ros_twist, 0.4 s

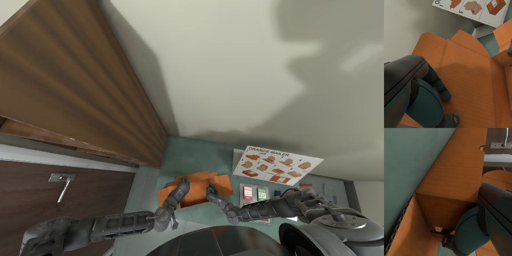R 137 -125 848, 79 -13 -60, 16 99 -1, 0, tips 10 38 123, 17 48 124, 6 45 62, -11 43 55. L 191 47 1003, 37 0 -93, -46 87 -19, 13, tips 15 -27 124, 15 -67 125, 7 -44 75, -10 -40 66. Base. Head -12 69. Camera 215 -12 1809, 35 -8 -93, -21 -98 0

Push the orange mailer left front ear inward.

right_twist: {linear: {x: 0.000, y: 0.000, z: 0.000}, angular: {x: 0.00, y: 0.00, z: 0.00}}
right_gripper: {position: 0.000}
right_thumb: {thumb_x: 0.000, thumb_y: 0.000, thumb_z: 0.000}
right_index: {index_x: 0.000, index_y: 0.000, index_z: 0.000}
right_middle: {middle_x: 0.000, middle_y: 0.000, middle_z: 0.000}
right_ring: {ring_x: 0.000, ring_y: 0.000, ring_z: 0.000}
left_twist: {linear: {x: 0.054, y: 0.001, z: -0.006}, angular: {x: 0.00, y: 0.00, z: 0.00}}
left_gripper: {position: 0.013}
left_thumb: {thumb_x: 0.000, thumb_y: 0.000, thumb_z: 0.000}
left_index: {index_x: 0.000, index_y: 0.000, index_z: 0.000}
left_middle: {middle_x: 0.000, middle_y: 0.000, middle_z: 0.000}
left_ring: {ring_x: 0.000, ring_y: 0.000, ring_z: 0.000}
cmd_vel: {linear: {x: 0.000, y: 0.000}, angular: {z: 0.000}}
head: {pan: 0.00, tilt: 0.00}
